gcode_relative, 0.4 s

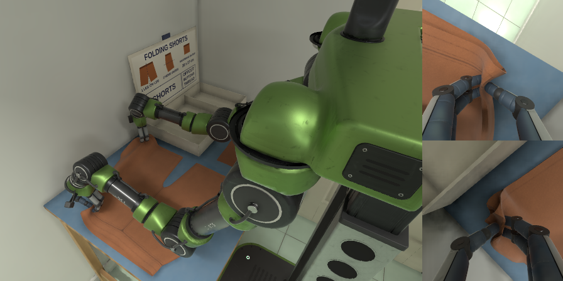R 771 -113 58, 3 0 -100, -86 50 -3, 0, tips 0 4 141, 12 20 146, -12 19 145. L 673 269 42, 3 0 -100, 93 37 3, 0, tips 0 -5 140, 12 -22 145, -12 -21 145. Base. Camera 29 505 822, 38 -66 -65, -85 -52 2

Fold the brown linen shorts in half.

T1 G91 G1 X-44.3 Y-0.2 Z50.7 A0.0 B-3.4 C1.2 S0.0
T2 G91 G1 X-14.6 Y0.4 Z21.3 A0.3 B-3.9 C0.0 S0.0
